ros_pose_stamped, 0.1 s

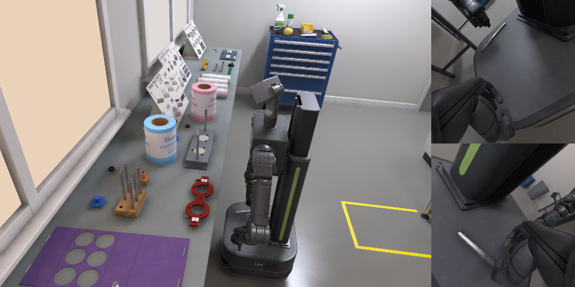R 70 -134 299, 12 3 -99, -27 96 0, 13, tips 14 22 91, 14 58 92, 5 37 63, -8 34 55, -18 33 50. L 125 189 279, -2 19 -98, -15 97 19, 13, tips 14 -22 91, 15 -58 92, 5 -37 62, -8 -34 56, -18 -33 50. Base. Camera 191 1368 1735, 7 -83 -55, -99 -12 5
right_pose: {position: {x: 0.0698, y: -0.1342, z: 0.2992}, orientation: {x: -0.135, y: 0.989, z: 0.008, w: 0.062}}
right_gripper: {position: 0.0129}
right_thumb: {thumb_x: 0.0141, thumb_y: 0.0216, thumb_z: 0.0906}
right_index: {index_x: 0.0141, index_y: 0.0577, index_z: 0.0919}
right_middle: {middle_x: 0.0052, middle_y: 0.0365, middle_z: 0.0627}
right_ring: {ring_x: -0.0081, ring_y: 0.0338, ring_z: 0.0554}
right_little: {little_x: -0.0180, little_y: 0.0331, little_z: 0.0504}
left_pose: {position: {x: 0.1247, y: 0.1891, z: 0.2791}, orientation: {x: 0.078, y: -0.992, z: -0.095, w: 0.005}}
left_gripper: {position: 0.0127}
left_thumb: {thumb_x: 0.0141, thumb_y: -0.0218, thumb_z: 0.0909}
left_index: {index_x: 0.0145, index_y: -0.0576, index_z: 0.0915}
left_middle: {middle_x: 0.0052, middle_y: -0.0366, middle_z: 0.0622}
left_ring: {ring_x: -0.0083, ring_y: -0.0337, ring_z: 0.0561}
left_little: {little_x: -0.0183, little_y: -0.0333, little_z: 0.0501}
base: {forward: 0.0000, left: 0.0000, turn_left: 0.000}

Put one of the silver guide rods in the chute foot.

right_pose: {position: {x: 0.0698, y: -0.1342, z: 0.2990}, orientation: {x: -0.135, y: 0.989, z: 0.008, w: 0.061}}
right_gripper: {position: 0.0133}
right_thumb: {thumb_x: 0.0142, thumb_y: 0.0211, thumb_z: 0.0909}
right_index: {index_x: 0.0137, index_y: 0.0577, index_z: 0.0919}
right_middle: {middle_x: 0.0052, middle_y: 0.0366, middle_z: 0.0633}
right_ring: {ring_x: -0.0082, ring_y: 0.0338, ring_z: 0.0554}
right_little: {little_x: -0.0175, little_y: 0.0331, little_z: 0.0503}
left_pose: {position: {x: 0.1275, y: 0.1241, z: 0.2810}, orientation: {x: 0.093, y: -0.993, z: -0.068, w: 0.005}}
left_gripper: {position: 0.0124}
left_thumb: {thumb_x: 0.0141, thumb_y: -0.0214, thumb_z: 0.0901}
left_index: {index_x: 0.0145, index_y: -0.0576, index_z: 0.0916}
left_middle: {middle_x: 0.0051, middle_y: -0.0367, middle_z: 0.0622}
left_ring: {ring_x: -0.0083, ring_y: -0.0330, ring_z: 0.0555}
left_little: {little_x: -0.0180, little_y: -0.0333, little_z: 0.0493}
